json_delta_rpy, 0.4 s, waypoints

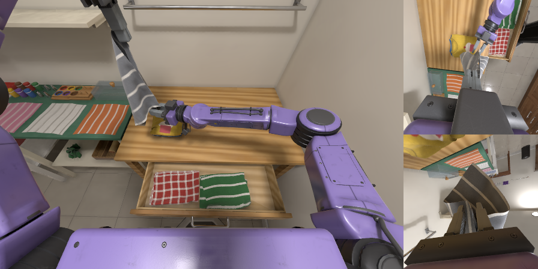R 544 196 1049, 37 91 -19, -93 38 0, 27. L 557 210 1310, 8 -8 -99, -99 11 -8, 2. Base. Head 0 54. Camera 123 0 1460, 58 0 -81, 0 -100 0

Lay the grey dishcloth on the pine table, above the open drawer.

{"right": {"position": {"x": -0.6, "y": 0.1, "z": 0.6}, "grip": 0.11}, "left": {"position": {"x": 0.0, "y": -0.1, "z": 0.1}, "rotation": {"roll": 0.0, "pitch": 0.0, "yaw": -0.1}, "grip": 0.00}, "base": {"forward": -0.1, "left": 0.0, "turn_left": 0.0}, "head": {"pan": 0.1, "tilt": -0.1}}
